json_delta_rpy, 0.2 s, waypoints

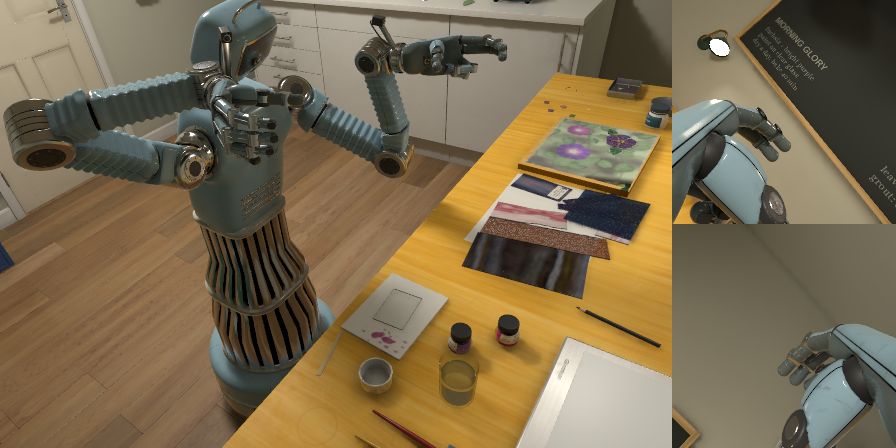R 510 -259 529, 91 41 -9, 42 -90 13, 108, tips 16 23 126, 25 155 127, 7 155 127, -11 156 122, -28 156 103. L 585 211 456, 70 -71 2, -71 -70 -7, 108, tips 16 -23 126, 26 -155 127, 7 -155 127, -9 -63 72, -20 -61 63. Camera 977 -716 819, -52 60 -61, 80 59 -10

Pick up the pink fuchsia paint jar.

{"right": {"position": {"x": 3.5, "y": -7.7, "z": -5.7}, "rotation": {"roll": 4.7, "pitch": 0.3, "yaw": -0.5}, "grip": 0.90, "thumb": {"thumb_x": 0.0, "thumb_y": 9.0, "thumb_z": 2.0}, "index": {"index_x": 0.0, "index_y": -12.0, "index_z": 0.0}, "middle": {"middle_x": 0.0, "middle_y": -12.0, "middle_z": 0.0}, "ring": {"ring_x": 0.0, "ring_y": -12.0, "ring_z": 0.0}, "little": {"little_x": 0.0, "little_y": -9.0, "little_z": 3.0}}, "left": {"position": {"x": 1.8, "y": -4.0, "z": -7.5}, "rotation": {"roll": 0.7, "pitch": -0.1, "yaw": -0.5}, "grip": 0.90, "thumb": {"thumb_x": 0.0, "thumb_y": -9.0, "thumb_z": 2.0}, "index": {"index_x": 0.0, "index_y": 12.0, "index_z": 0.0}, "middle": {"middle_x": 0.0, "middle_y": 12.0, "middle_z": 0.0}, "ring": {"ring_x": -0.1, "ring_y": -0.2, "ring_z": -0.6}, "little": {"little_x": 0.4, "little_y": 0.3, "little_z": -0.5}}}
